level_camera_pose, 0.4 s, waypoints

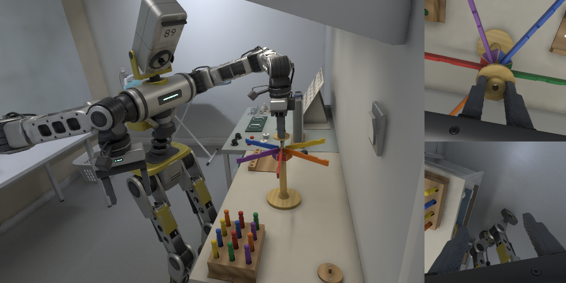R -251 358 557, 0 100 -1, -97 0 -25, 74. L 181 357 825, 0 100 0, 32 0 95, 25. Base. Camera 628, -5 40 91, 99 13 0
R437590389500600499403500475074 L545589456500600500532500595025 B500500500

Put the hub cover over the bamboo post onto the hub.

R437589389500600500403500475074 L545591456500600500532500595000
